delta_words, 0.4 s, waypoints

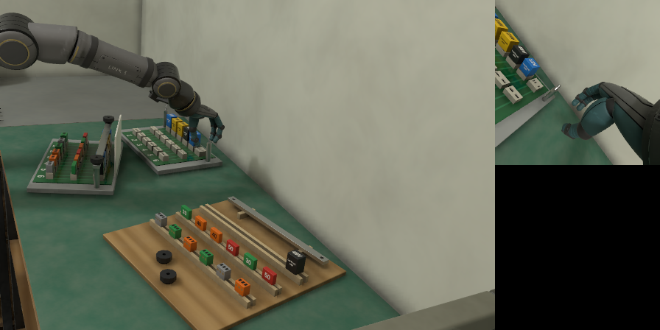R -53 487 1267, 12 99 10, 76 -16 63, 36, tips 13 15 104, 20 64 105, 5 64 105. Base. Camera 590, 4 39 92, 99 -11 0

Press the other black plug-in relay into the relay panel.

R right 2 down 19 near 7 tipaway 0 close 1t500500500i499500500m500500500 B500501500
